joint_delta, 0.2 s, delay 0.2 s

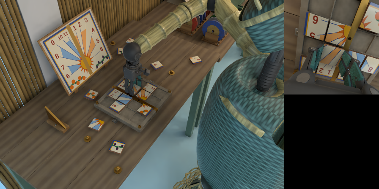R joints 98 30 74 115 -90 -76 -107, 624 5 52, 0 0 -100, -18 98 0, 56. Torso joints 651. Base. Camera -110 682 1095, 47 -48 -74, -71 -71 0

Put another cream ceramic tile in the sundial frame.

R499501499500499502500497 B500500500
